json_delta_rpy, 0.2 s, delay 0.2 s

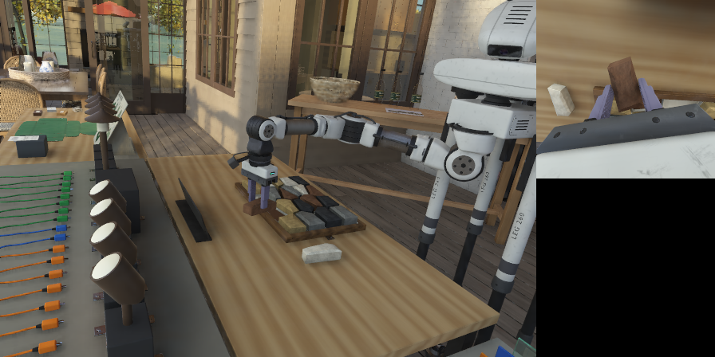R 831 -200 107, -4 0 -100, 30 -95 -1, 45. Base. Camera 1261 737 564, -41 -84 -35, -91 41 8

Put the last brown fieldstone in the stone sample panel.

{"arm": {"position": {"x": -18.3, "y": -14.1, "z": 0.6}, "rotation": {"roll": -1.1, "pitch": 0.6, "yaw": -17.6}, "grip": 0.30}}
